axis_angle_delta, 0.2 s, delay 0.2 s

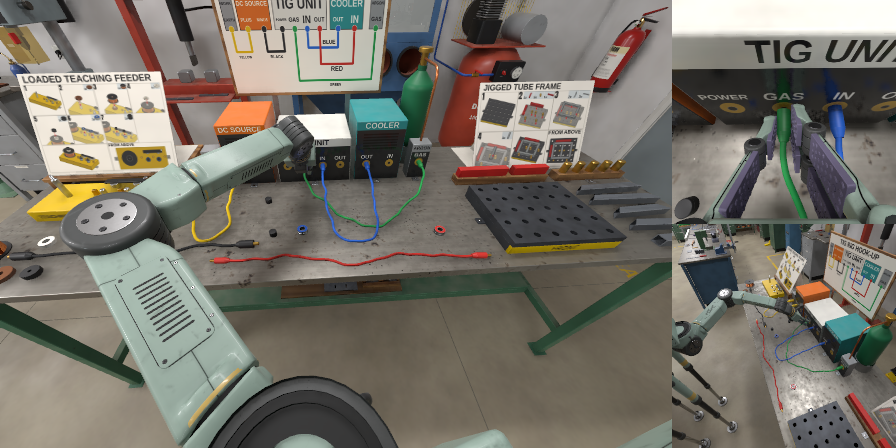R 931 -135 82, 67 -17 -72, -25 -97 0, 15. Base. Camera 232 -24 502, 68 -21 -70, -30 -95 0

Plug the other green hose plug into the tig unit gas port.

position: 1.3 -0.1 0.0; rotation: -0.18 -0.98 0.10 1.0; gripper: 0.0
base: 0.0 0.0 0.0
